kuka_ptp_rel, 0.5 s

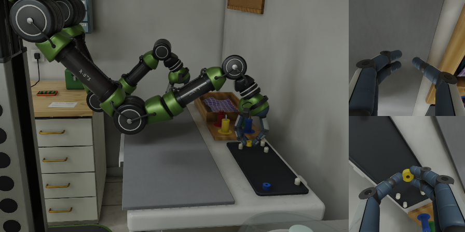R joints 4 36 87 -16 -86 -159, 701 -299 85, -1 0 -100, -87 50 1, 11, tips 0 -15 145, 12 14 147, -12 12 146. L joints -15 14 123 -10 -97 -169, 530 121 80, 0 0 -100, 100 1 0, 19, tips 0 18 145, 12 -17 146, -12 -17 146. Torso joints 548. Base. Camera 342 -1245 513, 12 93 -34, 99 -12 2

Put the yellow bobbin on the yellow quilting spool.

R: PTP_REL {A1 -8.37, A2 2.29, A3 1.83, A4 -4.87, A5 -6.46, A6 4.95}
R: GRIP(0.0)
L: GRIP(19.2)
